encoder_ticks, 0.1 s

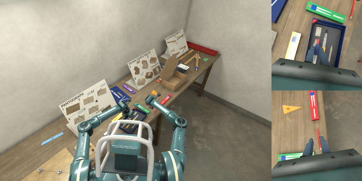R joints 84 27 -85 62 -128 81 79, 677 -278 62, 41 -36 -84, -67 -74 0, 24. L joints 85 7 -89 63 -101 65 16, 607 -51 53, 31 -28 -91, -67 -74 0, 18. Torso joints 300. Base. Camera -268 -4 1112, 74 -8 -67, -11 -99 0
2999,2361,1077,2751,589,2974,2948,24,3020,2126,1037,2767,898,2782,2230,18,300,0,0,2048

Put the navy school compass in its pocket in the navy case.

2999,2360,1077,2750,589,2974,2948,24,3017,2124,1037,2760,899,2781,2227,12,300,0,0,2048
